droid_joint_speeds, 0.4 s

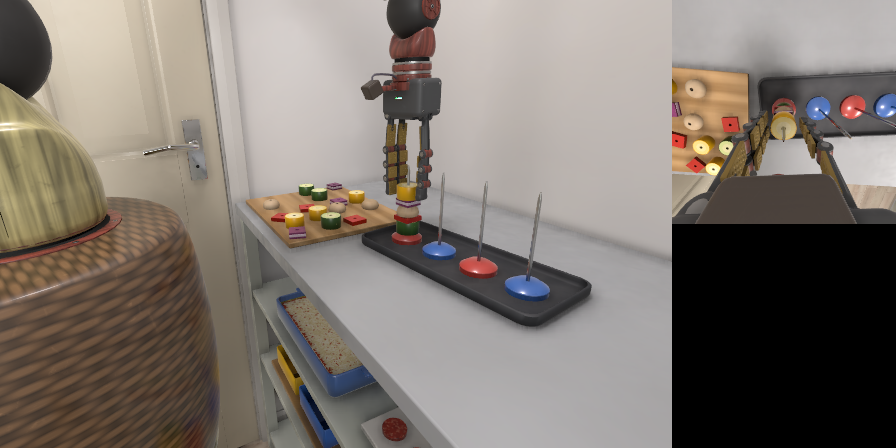R joints 16 15 30 95 0 39 -2, 557 -149 111, 1 0 -100, -25 -97 0, 50. Torso joints 265. Camera -20 -510 279, 69 65 -33, 68 -74 -3

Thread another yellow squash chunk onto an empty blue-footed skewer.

[-0.07, -0.15, -0.13, 0.00, 0.00, 0.29, 0.07, 0.62, 0.000]
